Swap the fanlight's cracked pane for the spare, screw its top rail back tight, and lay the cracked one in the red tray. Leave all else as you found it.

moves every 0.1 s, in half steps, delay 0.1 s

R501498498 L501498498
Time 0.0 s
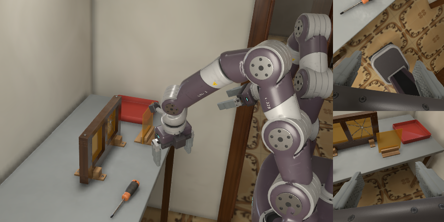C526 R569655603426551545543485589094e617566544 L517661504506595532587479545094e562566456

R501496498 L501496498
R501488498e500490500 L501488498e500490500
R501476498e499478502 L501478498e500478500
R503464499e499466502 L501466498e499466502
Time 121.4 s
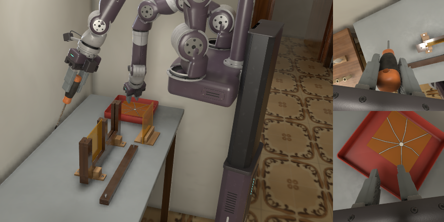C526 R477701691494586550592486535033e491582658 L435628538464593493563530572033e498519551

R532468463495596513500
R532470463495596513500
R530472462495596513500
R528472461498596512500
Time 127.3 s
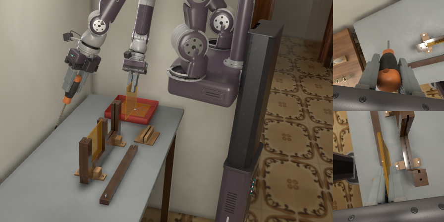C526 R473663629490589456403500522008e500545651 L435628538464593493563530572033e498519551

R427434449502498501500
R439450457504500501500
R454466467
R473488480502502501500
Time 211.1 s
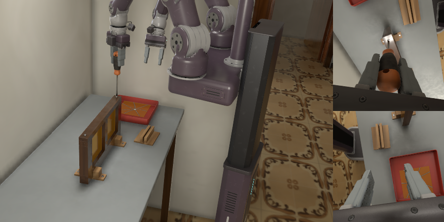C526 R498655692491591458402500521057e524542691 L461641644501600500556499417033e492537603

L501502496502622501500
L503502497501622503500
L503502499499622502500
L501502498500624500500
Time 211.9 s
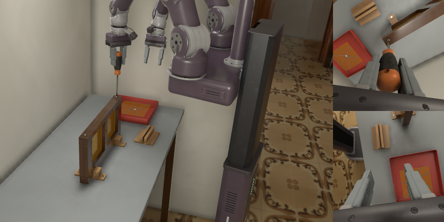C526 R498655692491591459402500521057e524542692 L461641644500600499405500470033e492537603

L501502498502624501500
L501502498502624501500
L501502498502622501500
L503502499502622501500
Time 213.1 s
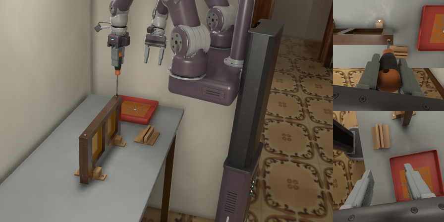C526 R498655692491591459402500521057e524542692 L461641644500600500556500583033e492537603

L501502498500520500500
L501502498
hold
L501502496502496501500
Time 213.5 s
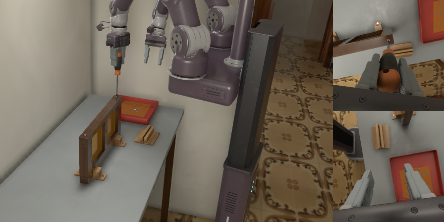C526 R498655692491591458402500521057e524542692 L461641644500600499558501581033e492537603

L501496496502476501500
L501490496502450501500
L503490497501418498500
L503494497501394498500
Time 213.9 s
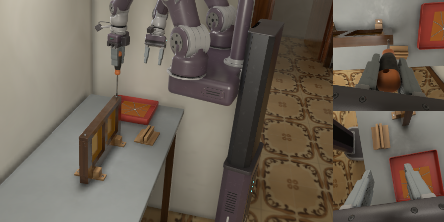C526 R498655692491591458402500521057e524542691 L461640644500600500527500596033e493536602

L501496496500382500500
L501496498500380500500
L503498499500380500500
L503498497500380500500
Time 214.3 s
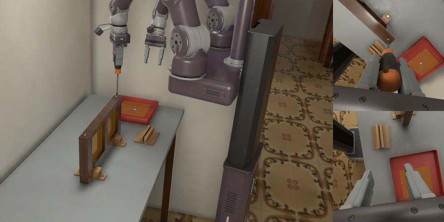C526 R498655692491591458402500521057e524542691 L461640644500600500445500583033e493536603

L501498496500378500500
L501498498500378500500
L501498498501380498500
L501498496501380498500
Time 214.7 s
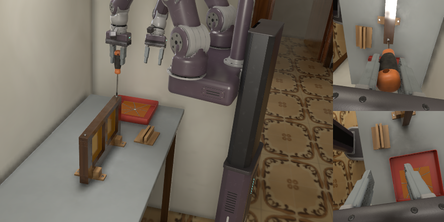C526 R498655692491591458402500521057e524542691 L461640644500600500400500510033e493536603

L501498496500380500500
L501498496500378500500
L503498499500378500500
L501498498502380501500
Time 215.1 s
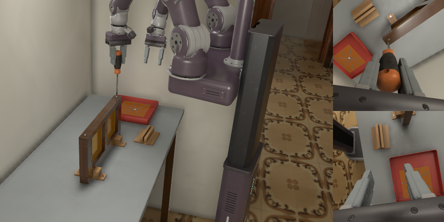C526 R498655692491591458402500521057e524542691 L461640644500600499437500422033e493536603

L501498498502380501500
L501498496500378500500
L501498496500378500500
L501498498502380501500
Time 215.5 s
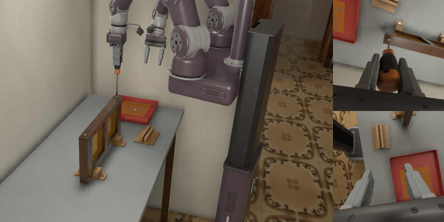C526 R498655692491591458402500521057e524542691 L461640644500600499509499400033e493537603

L501498496502378501500
L501498496501380498500
L501500496500394500500
L501504496500418500500
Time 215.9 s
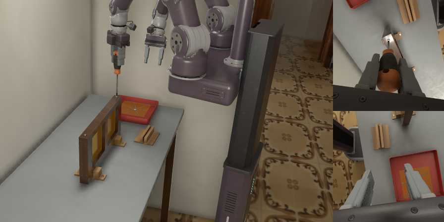C526 R498655692491591458402500521057e524542691 L461641644500600500580500440033e492537603

L501506496502472501500
L501506498502528501500
L501502498500572500500
L501502498500598500500
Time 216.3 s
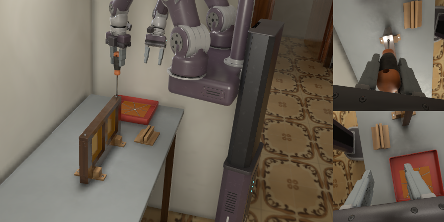C526 R498655692491591459402500521057e524542691 L461641644500600500574500433033e492537603

L501502498500610500500
L501502498500612500500
L501502496501614503500
L501502496501614503500
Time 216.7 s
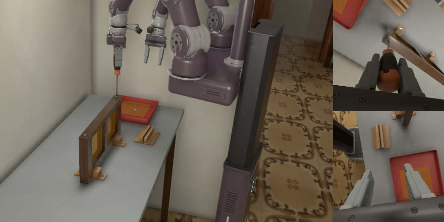C526 R498655692491591458402500521057e524542692 L461641644501600500505500400033e492537603

L501502498502614501500
L501502498500612500500
L501502498500614500500
L501502498501614503500
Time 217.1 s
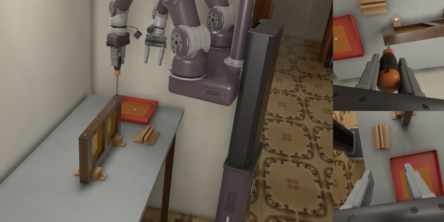C526 R498655692491591458402500521057e524542692 L461642644501600499431500428033e492537603

L503502499502612501500
L501502498502612501500
L501502498502612501500
L501502498502614501500
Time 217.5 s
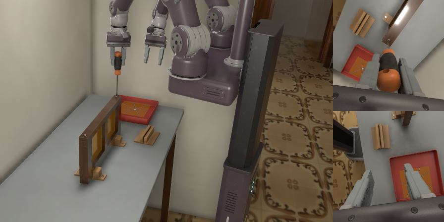C526 R498655692491591459402500521057e524542692 L461642644500600499400500500033e492537603

L503502499502614501500
L503502499502612501500
L503502499502612501500
L501502498500614500500
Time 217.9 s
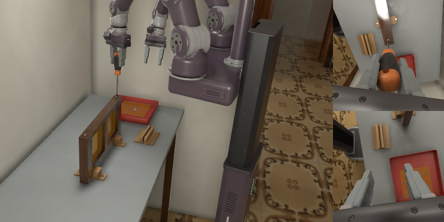C526 R498655692491591459402500521057e524542692 L461642644500600499430500572033e492537603

L501502498500616500500
L501502496503612499500
L501502496503602499500
L503502497500584500500
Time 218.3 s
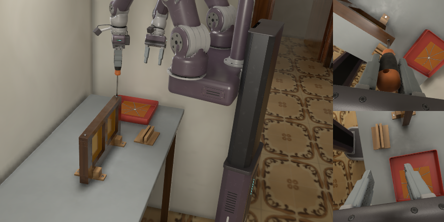C526 R498655692491591459402500521057e524542692 L461642644500600500506500600033e492537603

L503502499500552500500
L503502499500524500500
hold
hold
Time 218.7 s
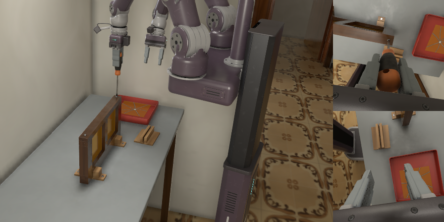C526 R498655692491591458402500521057e524542692 L461642644500600499519501598033e492537603

L501500496503496499500
L501494496503486499500
L503478497500486500500
R501496496 L503462499500492500500
